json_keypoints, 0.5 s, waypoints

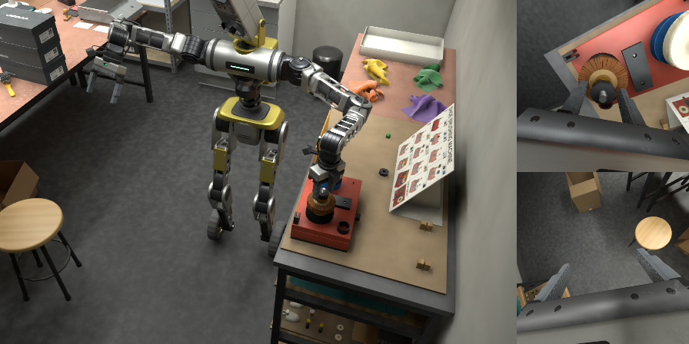R 441 -398 351, 55 -15 -82, -26 -97 0, 110. L 493 433 202, 0 0 -100, -80 60 0, 52. Base. Camera 1557 531 1232, -71 -21 -67, -32 95 3
{"right": {"points": [374.7, -380.9, 449.2, 457.7, -335.6, 350.8, 424.5, -461.3, 350.9]}, "left": {"points": [493.4, 432.6, 322.2, 464.6, 454.3, 202.3, 522.1, 410.9, 202.2]}, "base": [0.0, 0.0, 0.000]}

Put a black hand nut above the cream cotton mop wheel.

{"left": {"points": [493.5, 432.4, 336.2, 464.9, 454.7, 216.2, 521.9, 410.2, 216.1]}, "base": [0.1, 0.1, 0.000]}
